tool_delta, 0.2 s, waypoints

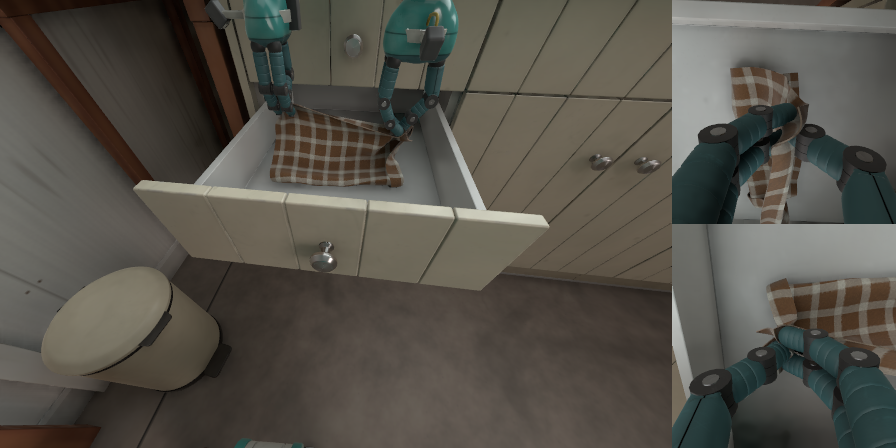R 107 168 368, 0 100 -1, -100 0 4, 0, tips 0 -3 146, 12 4 146, -12 4 148. L -90 156 407, 0 100 -1, 14 1 99, 0, tips 0 5 144, 12 1 146, -12 -1 147. Base. Head 7 49. Camera 895, 0 75 66, 100 0 0

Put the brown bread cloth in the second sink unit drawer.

R486498516500500500500t500533476i500474485m500472483 L501514515499500500500t500470479i500525484m500526483 B500500500 E500500
